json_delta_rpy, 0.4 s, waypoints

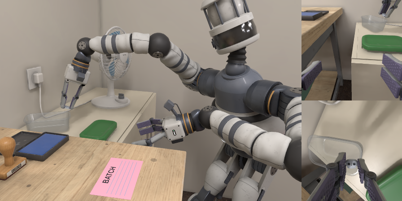R 583 -364 103, 34 -7 -94, -93 14 -35, 22. L 455 -45 67, 72 -60 -35, -64 -77 0, 107. Camera 792 513 387, -54 -79 -29, -83 55 4

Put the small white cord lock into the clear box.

{"right": {"position": {"x": 38.2, "y": -0.7, "z": -4.4}, "rotation": {"roll": 0.1, "pitch": -3.6, "yaw": -5.5}, "grip": 0.14}, "left": {"position": {"x": 0.0, "y": -0.2, "z": -0.1}}}
